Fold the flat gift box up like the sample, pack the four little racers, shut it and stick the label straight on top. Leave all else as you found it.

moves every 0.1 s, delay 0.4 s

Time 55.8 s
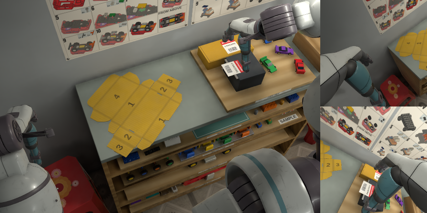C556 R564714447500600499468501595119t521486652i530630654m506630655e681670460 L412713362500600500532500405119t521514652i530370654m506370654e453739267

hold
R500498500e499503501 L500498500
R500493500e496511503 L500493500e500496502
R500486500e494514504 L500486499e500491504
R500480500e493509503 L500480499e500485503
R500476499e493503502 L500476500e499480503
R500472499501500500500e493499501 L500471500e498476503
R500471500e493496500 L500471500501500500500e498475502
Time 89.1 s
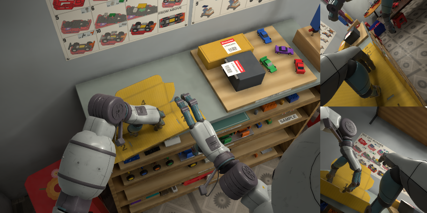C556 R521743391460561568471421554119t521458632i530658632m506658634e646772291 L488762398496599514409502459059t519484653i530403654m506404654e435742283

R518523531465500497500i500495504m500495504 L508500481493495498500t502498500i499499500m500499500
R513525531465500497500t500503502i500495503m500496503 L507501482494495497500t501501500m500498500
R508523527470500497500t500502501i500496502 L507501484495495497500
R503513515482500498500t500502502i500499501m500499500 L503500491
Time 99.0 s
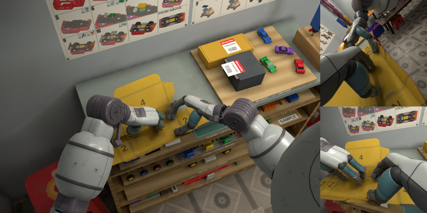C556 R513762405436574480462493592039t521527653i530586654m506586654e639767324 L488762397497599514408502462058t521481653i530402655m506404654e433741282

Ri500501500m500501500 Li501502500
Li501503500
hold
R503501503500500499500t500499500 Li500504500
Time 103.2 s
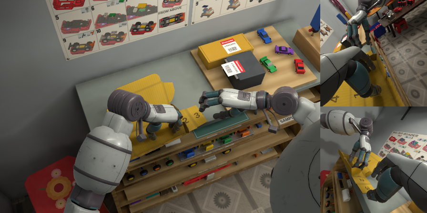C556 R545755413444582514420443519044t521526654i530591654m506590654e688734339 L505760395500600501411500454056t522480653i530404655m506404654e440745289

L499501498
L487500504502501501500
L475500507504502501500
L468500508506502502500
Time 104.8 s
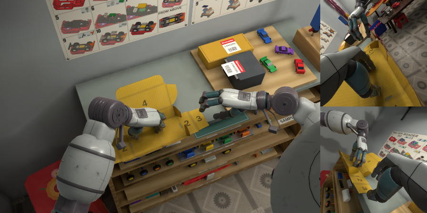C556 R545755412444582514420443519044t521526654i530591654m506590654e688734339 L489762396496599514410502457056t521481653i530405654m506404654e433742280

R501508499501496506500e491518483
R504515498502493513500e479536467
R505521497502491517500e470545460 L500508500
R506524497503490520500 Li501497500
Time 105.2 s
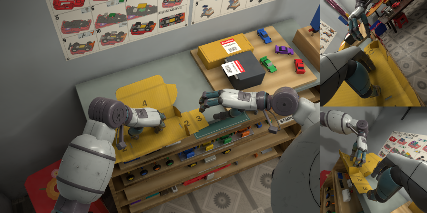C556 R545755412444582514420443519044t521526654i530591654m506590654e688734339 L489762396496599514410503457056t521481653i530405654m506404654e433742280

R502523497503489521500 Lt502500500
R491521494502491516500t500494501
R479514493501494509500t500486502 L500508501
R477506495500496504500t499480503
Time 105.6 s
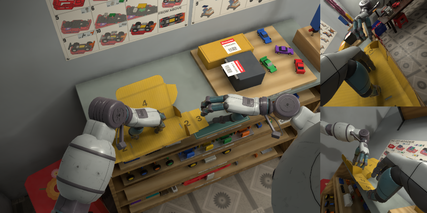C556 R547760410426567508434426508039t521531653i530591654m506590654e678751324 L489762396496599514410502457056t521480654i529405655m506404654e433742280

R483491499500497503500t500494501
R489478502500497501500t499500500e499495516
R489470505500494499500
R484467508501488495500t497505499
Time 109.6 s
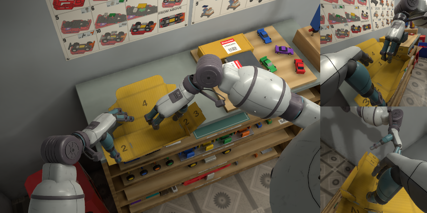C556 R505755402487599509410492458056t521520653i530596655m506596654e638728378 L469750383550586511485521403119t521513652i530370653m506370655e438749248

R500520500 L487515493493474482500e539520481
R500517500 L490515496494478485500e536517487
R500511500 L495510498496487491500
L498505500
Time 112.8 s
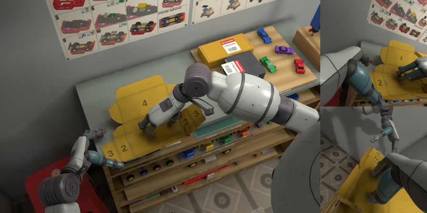C556 R500763401492599512409498459056t521520653i530596655m506596654e632729379 L459756377569562538551497414119t521513652i530370653m506370655e462762230

Lt501525484i500475480m500479485
Lt503523482i500481483m500479483
Lt503514486i500491490m500486487
Rt503500500 Li500495495m500490491
Lt499501498i500497497m500494495
Ri500504501
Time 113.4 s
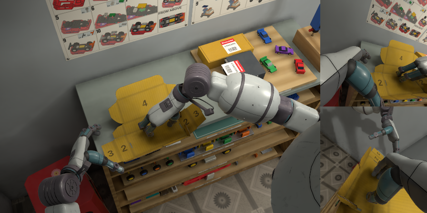C556 R501763401493599512409498458056t521520653i530596654m506596654e632729379 L459756377569562538551497414119t521535641i530348639m506354644e462762230

Lt498500498
L503503503t499496502i500504504m500503504
Rt503500501 L510508506t499493506i500507507m500507507
L517511509t500490509i500508507m500507507
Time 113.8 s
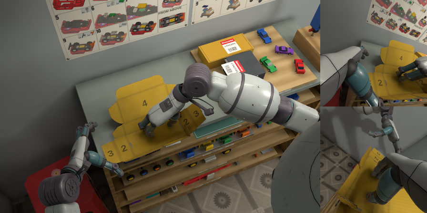C556 R501763401492599512409498458056t521520653i530596654m506596654e632729379 L459756377569562538551497414119t522544631i530341631m506341632e462762230

L519511510t500496505i500505505m500506505
L519508510t500496504i500505504m500504504
L519504510t500499501i500501500m500501500
L521502511t500494503i500504502m500502501
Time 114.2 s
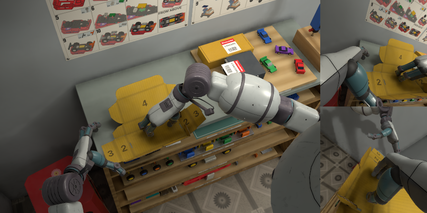C556 R501763401492599512409498458056t521520653i530596655m506596654e632729379 L463758379569562538551496414119t521538636i530347637m506346638e465763231

Ri501504500 L521502511t500500501i500501501m500501501
L522502510t501500500i500500501m500501500
L521502510t500496502i500503502m500503501
L517501508t500500499i501500500m500500501
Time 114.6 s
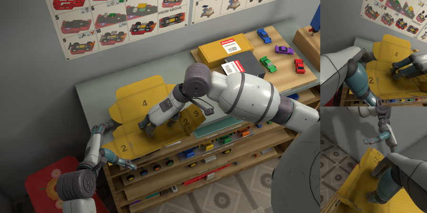C556 R501763401493599512409498458056t521520653i530596655m506596654e632729379 L470760382569562538551497414119t521535639i530350639m506349640e468765233

Lt500499501i501503502m500501501
Ri500505501
Lt500498501
Rt502500500 Lt500498501i501503501m500501500
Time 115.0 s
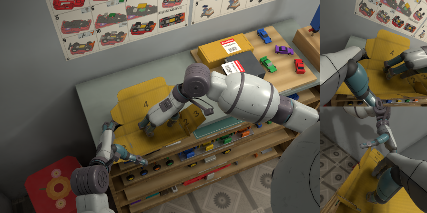C556 R500763401493599513409499458056t522520654i530596654m506596654e632729379 L479760386569562539551496414119t522532641i528352641m506352642e473768237

Lt500502498i501499499m500499499
L501502502t500499500m500502502
L501503503500501500500t500496503i501497499m500505506e502501503
L500502503501502501500t500493505m500509508
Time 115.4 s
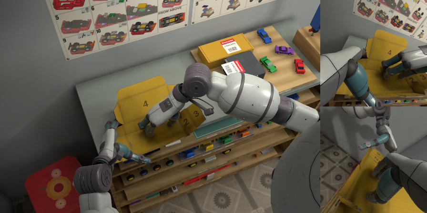C556 R501763401493599512409498458056t521520653i530596655m506596654e632729379 L480760387569562539551497414119t522531642i529353641m506352642e474768237

L500502503t500490507i501499500m500511508
Ri501505500 L500502502501502501500t500497502m500512507
L499502501t499507495m499513506
L499502501501502500500m499514504
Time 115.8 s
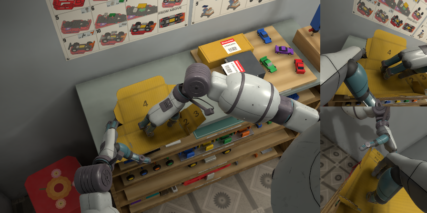C556 R501763401492599512409498458056t521520653i530596655m506596654e632729379 L480761387569561539551497414119t522529643i529350640m506354645e474768238

L499502501t499507495m499515502
L498501501500502501500t500501499i501502501m499501500
Ri501504501 L498501500t500494502i501505502m499499500
Rt502499500 L498500500t500488505i500508504m499500500
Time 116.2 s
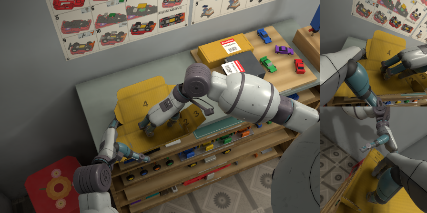C556 R501763401493599512409498458056t521520653i530596654m506596654e632729379 L479760388569561539550499413119t522528644i529350640m507366653e474768238

L498500500499501500500t500484506i500511505m499506501
hold
L499500501t500490504i500508505m499506501
L500500501500501500500t500493503i500506504
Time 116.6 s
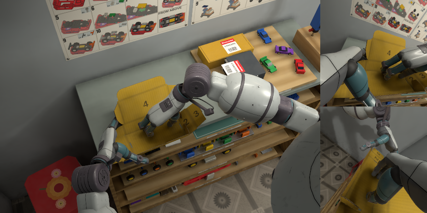C556 R501763401493599512409498458056t521520653i530596655m506596654e632729379 L479760387569562538548501412119t521526644i529354642m507371654e472767237

Lt500494502i501506503m500505500
Lt500494502i501507503m500505500
Lt500494502i501506503m500505500
Li500505503m500504500
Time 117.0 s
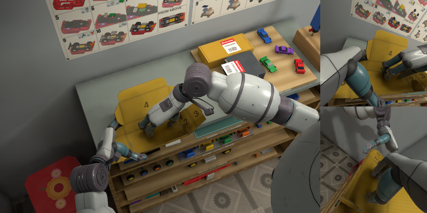C556 R500763401492599512409498458056t521519653i530596655m506596654e632729379 L478760387569562538548500412119t521513649i529363647m506377655e471767238

L500501502500501500500t501495502i500504503m500503500
Rt502500501i500505500 Lt501495501i500504502m500504499
Lt500495502m500504500
Lt500483503i500516504m500517499
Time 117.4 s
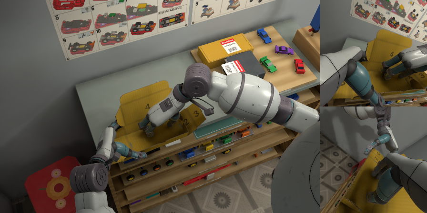C556 R500763401492599512409498458056t521520653i530596655m506596654e632729379 L478760387569562537547500412109t521506652i529370651m506383655e471767238

Lt500483502i500516504m500517499
Lt500486501i500514503
Ri500503501 L500502501499500500500
R500502500t501504500i500498500m500496500
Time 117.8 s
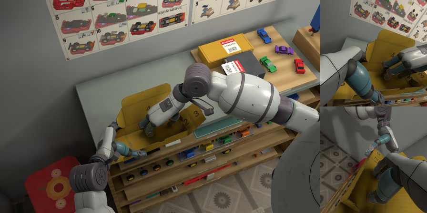C556 R501763401493599512409499458056t521520653i530597654m506596654e632729379 L478760387570561537546500411098t522500654i529377653m506387655e471767238

R500490500t500505500i500495500m500495500
R500478500t500505500m500495500
R500469500i500495500
R509473505499500502500t500505499 L499501503
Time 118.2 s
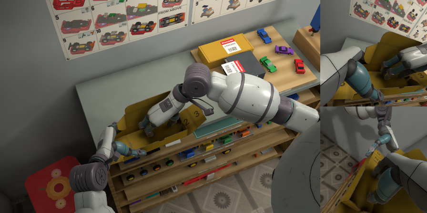C556 R501763401493599513409499458056t521520654i530597655m506596654e632729379 L478760387570562536546500411088t521498654i529389656m506390655e470767238

R524482516498500505500t501514497i500492499m500495499 L497501509500501500500
R539489527496500508500t500501500i500499500m500499500 L495501514t498487501m500512500
R547491533495499510500t500496500m500501500 L495501516499501500500
R550491535495499511500t499492501 L495501515499501500500
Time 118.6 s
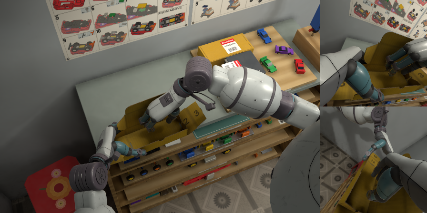C556 R501754401492599512409498458046t521525654i530592655m506590654e632726381 L478760388570562536546500411088t522499654i529390656m506390655e470767238

R551495534495499512500 L494502515500502499500
R552501530495499512500 L495502511
R553509524494499513500e536506478 L497502506
R548514517495499512500
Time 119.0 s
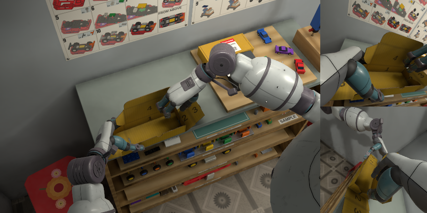C556 R516748412480598507410485458041t522528653i530590654m506589654e645725379 L477760393570562535545500411088t522499654i529390656m506391655e468767243

R539514513496498510500
R525511508497499506500
R510506504 L500502500499500500500
hold
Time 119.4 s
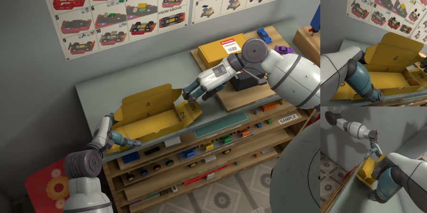C556 R537749423463593499415466459044t521526653i530590655m506590654e660726371 L475760397571561534543500410088t522499654i529390656m506391655e466766248

hold
hold
R500501500
hold
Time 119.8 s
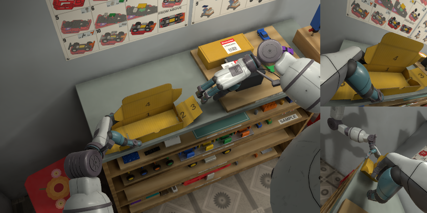C556 R545752426456590496419458460044t521525653i530590655m506590654e666729366 L475760397571562534543500410088t522499654i529390656m506391656e465766248

R501501499
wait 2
Lt498487501i500502500
hold
R499502500
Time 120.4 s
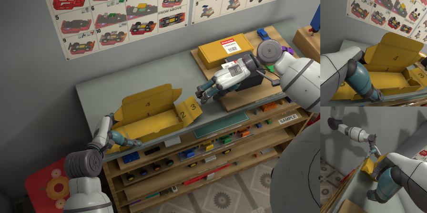C556 R545752425456590496419458460044t521525653i530590655m506590654e667729366 L475760397571562534543500410088t522499654i529390656m506391656e465766248

R499512500
R499521500
R495520499
R489511497500500501500
R482500493
R478494490499500501500
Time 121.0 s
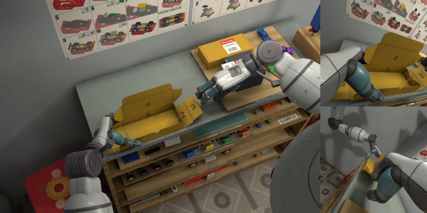C556 R545754425456590496419458460044t521525653i530590655m506590654e666729365 L475760397571562534543500410088t522499654i529390656m506391656e465766248

R475490489500500499500m500505502e491498507
R477486491501500498500e492494510
R477485491502500495500m499503501
R475488490502501493500
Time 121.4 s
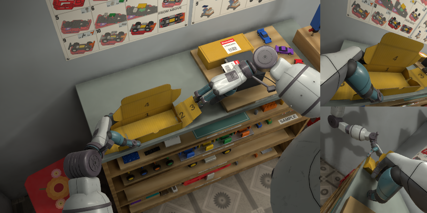C556 R541757424455589495419457460042t521525653i530589654m506587653e663733364 L474759396571562534544500410088t520499654i529390656m505390655e465766248

R474493489502501494500m500501500
R474498489502501495500
R475504490503501494500m500499500
R476510491504502491500m500498500
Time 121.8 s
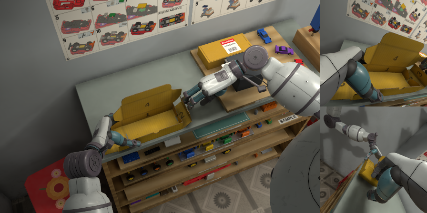C556 R531752419459591497417461459045t521525653i530590655m506592655e658730369 L475760397571562534543500410088t521499654i529390656m505390655e465766248

R480515492505502487500
R484517493506502485500
R492516497507503484500i500501500
R499515499506503484500
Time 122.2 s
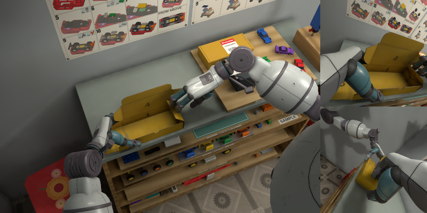C556 R521752415467595501413471460045t521525653i530589654m506592655e652729373 L475760397571562534544500410088t521499654i529390656m505390655e465766248

R502509501504502490500
R502504501502500496500
hold
Lt500487501
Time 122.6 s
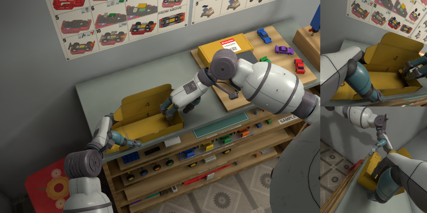C556 R516758413486599509409490461045t521525653i530590654m506590655e646726377 L475760397571562534544500410088t521499654i529390656m506390655e465766248

hold
Rt500501500i500501500m500497499
R499503501t500505500m500494499
R498505502t500508500m500491500
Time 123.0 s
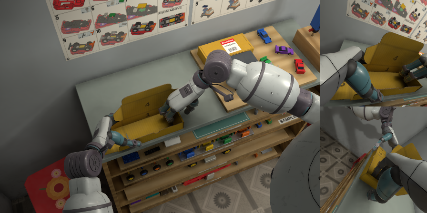C556 R517761413495599513408500461045t521525653i530591654m506590655e645725379 L475760397571562534543501410088t521499654i529390656m506390655e466766248

R498506502499501500500t500511500m500501500
R499504503498501499500t500510500
R499503503497500499500t500510500m500504500
R499502503496500498500t500509500
R500502502495500498500t500499500i500498500m500498500
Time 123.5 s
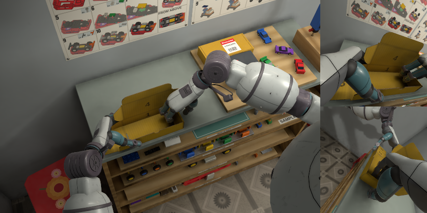C556 R517762414495599513408500462035t521533653i530592654m506585655e644725379 L475760397571562534543501410088t521499654i529390656m506390656e465766248

R500501502496500498500t500499499i500496500
R500501502t500501499i500494500m500495500
Rm500495499
hold
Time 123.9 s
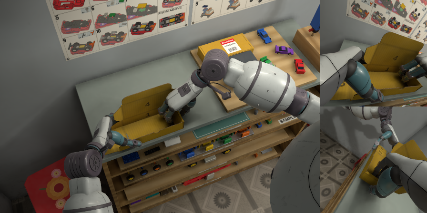C556 R517763415497600508407500462028t521543653i530592654m506589655e642725380 L475760397571562534543501410088t521499654i529390656m506390656e465766248

Ri500498499
Rt500501500m500497500
R501500501499500500500i500498500
Rt500502499i500498500
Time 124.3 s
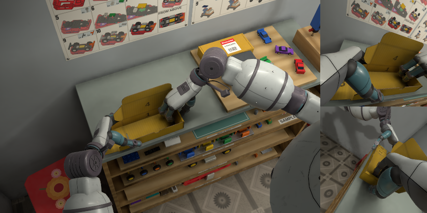C556 R517763415498600505408500462023t522543652i530587655m506586654e641725380 L475760397571562534543501410088t522499654i529390656m506390656e466766248

R500500500500500500500t500503499i500497500m500497499
Rt500504499i500497499m500496499
Rt500504499i500496499
Rt501504499
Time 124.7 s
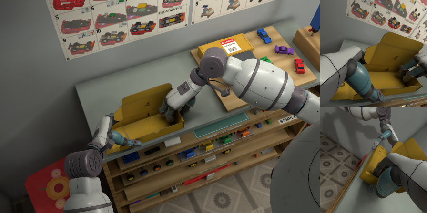C556 R517763415498600505408500462020t522544652i530585654m506584655e640725380 L475760397571562534543501410088t522499654i529390656m506391655e466766248

Rt501504499i500497500m500497499
Rt501505499i500496500
Rt500505499i500496499m500496499
Rt500506498i500495499
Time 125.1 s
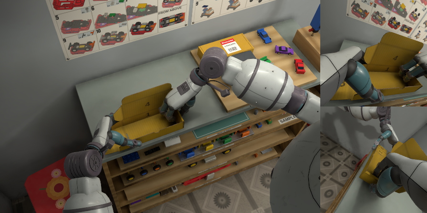C556 R517763415498600505408500462014t522548651i530582653m505582654e640725380 L475760397571562534543501410088t522499654i529390656m506391656e466766248

Rt500507498i500495499m501496499
Rt501508497
Rt501509497i500496499m500497499
Rt501510497i500496499
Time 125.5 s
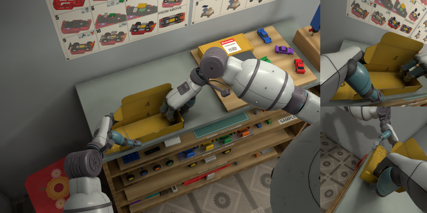C556 R517763415498600505408500462009t522550651i530579653m505579653e641725380 L475760397571562534543500410088t522499654i529390656m506391656e465766248

R499500500t501510497i500496499m500497500
Rt501511496i500495498
Rt501512495i500494498m500496499
Rt501513495i500493498m500495499
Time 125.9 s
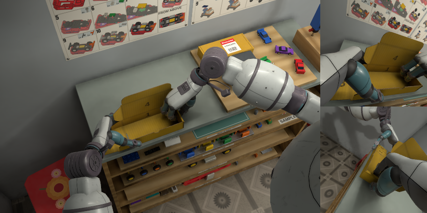C556 R517763415498600505408500462003t522553650i530576653m506576653e641724380 L475760397571562534543500410088t522499654i529390656m506390656e465766248

Rt501514495i500493498
Rt501515494i500492497m500495498
Rt501517494i500491498m500495498
Rt502518493i500490497m500494498
hold
Rt502519492i499489496m501493497
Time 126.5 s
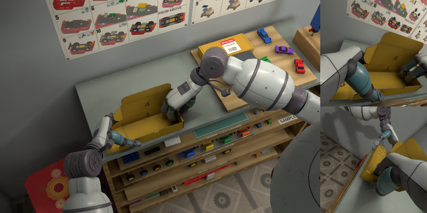C556 R517763415498600505408500462002t522553651i530575653m506575654e641724380 L474760397571562534543500410088t522499654i529390656m506390655e465766248

Rt502518493i499490497
Rt501517493m501494498
Ri500491497m500494498
Rt501516494
Rt501515494i500492497
Rm500495498
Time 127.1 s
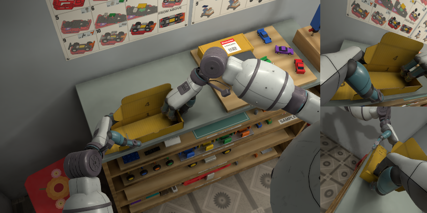C556 R517763415498600505408500462001t522553651i530575653m506575654e641724380 L474760397571562534543500410088t522499654i529390656m506390655e465766248

Rt501514494i500493497
Ri500493498
Rt501513495
hold
hold
hold
hold
Ri500494498
hold
Rm500496499
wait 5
Rt501512495
hold
hold
hold
L500500500500500500500
hold
hold
hold
L500500500
hold
hold
hold
Rt501517493i499491497m501494497 Lt499491500m501508499
Rt502520492i499489496m501493497 L501501500t500497500i500501500m500502500
Rt502521491i499488496m501492497 L502502500t500501500i500499500m500499500
hold
Lt500501500i500499500m500499500
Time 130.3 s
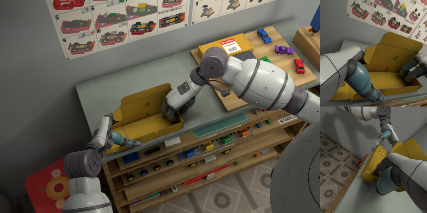C556 R517763415498600505408500462001t522553651i530575653m506575654e641725380 L474759397571562534543501410088t522499654i529390656m505390656e465766248

Li500498500
Lt500503500i500496500m500497500
Lt500506500i500491500m500491500
Lt500507500i500490499m500487499
Li500492499m500485499
Li500495499m500489498
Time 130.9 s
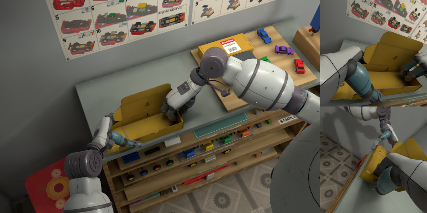C556 R517763415498600505408500462001t522554651i529575653m506575654e641725380 L475760397571562535543501410093t521501654i529388656m505388655e466766248

Li501499499m500497499
L500499500t500498500i501500500m500502500
Lt500492502i500504501m500506501
L500499500t500485503i500508502m500508501
